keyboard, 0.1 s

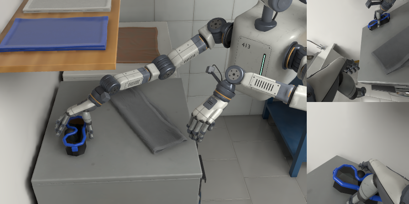R -287 852 938, -15 89 -43, -97 -22 -11, 96, tips 15 -12 123, 21 106 124, 4 106 125, -13 107 122, -28 103 103. L 160 777 873, 0 100 -1, 86 0 52, 56, tips 15 -12 124, 21 -82 125, 4 -82 125, -12 -83 122, -28 -85 109. Camera 891, 0 60 80, 100 0 0

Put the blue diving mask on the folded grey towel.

R> x2 thumb 0 10 1 index 0 -5 1 middle 0 -7 0 ring 0 -6 0 little 0 -2 1
